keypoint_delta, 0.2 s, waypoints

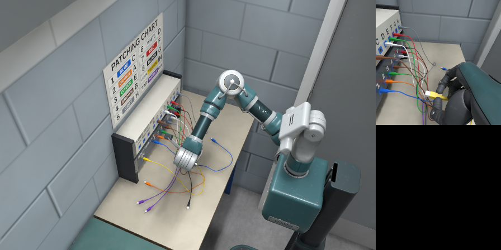R 16 1130 935, -36 84 40, 65 -7 75, 0, tips 17 36 106, 19 56 109, 6 45 63, -10 43 56, -22 42 51. Base. Camera 1345, 3 72 69, 100 -4 0

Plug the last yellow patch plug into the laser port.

R456489493490501485485501489t501508497i501492495m500500500r500500500l500500500 B500500500
